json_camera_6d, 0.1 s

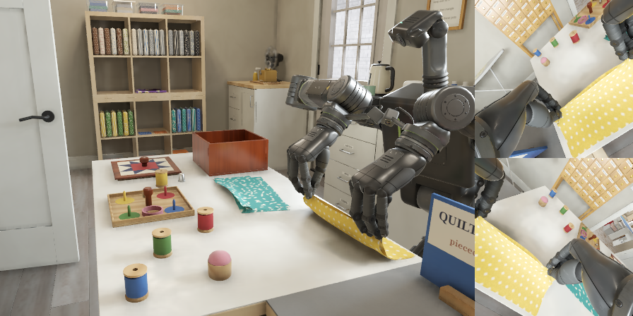R 153 71 803, 0 96 27, -90 12 -42, 0, tips 15 42 124, 23 52 126, 3 48 125, -12 47 122, -28 49 110. L 222 115 632, 0 97 26, 96 -7 26, 0, tips 17 -39 125, 22 -52 126, 8 -49 125, -12 -47 122, -28 -49 110. Base. Camera 328, 0 -97 -25
{"right": {"position": [0.153, 0.071, 0.803], "rotation": [0.435, 0.238, -0.868, -0.901, 0.116, -0.419], "gripper": 0.000, "thumb": [0.015, 0.042, 0.124], "index": [0.023, 0.052, 0.126], "middle": [0.003, 0.048, 0.125], "ring": [-0.012, 0.047, 0.122], "little": [-0.028, 0.049, 0.110]}, "left": {"position": [0.222, 0.115, 0.632], "rotation": [-0.274, -0.249, 0.929, 0.962, -0.073, 0.264], "gripper": 0.000, "thumb": [0.017, -0.039, 0.125], "index": [0.022, -0.052, 0.126], "middle": [0.008, -0.049, 0.125], "ring": [-0.012, -0.047, 0.122], "little": [-0.028, -0.049, 0.110]}, "base": [0.000, 0.000, 0.000]}

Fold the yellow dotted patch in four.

{"right": {"position": [0.111, 0.089, 0.791], "rotation": [0.435, 0.236, -0.869, -0.900, 0.110, -0.421], "gripper": 0.000, "thumb": [0.021, 0.080, 0.102], "index": [0.018, 0.027, 0.114], "middle": [0.005, 0.038, 0.119], "ring": [-0.012, 0.047, 0.122], "little": [-0.028, 0.049, 0.110]}, "left": {"position": [0.180, 0.134, 0.621], "rotation": [-0.274, -0.245, 0.930, 0.962, -0.066, 0.266], "gripper": 0.000, "thumb": [0.020, -0.078, 0.103], "index": [0.018, -0.027, 0.114], "middle": [0.005, -0.038, 0.120], "ring": [-0.012, -0.047, 0.122], "little": [-0.028, -0.050, 0.110]}, "base": [0.000, 0.000, 0.000]}
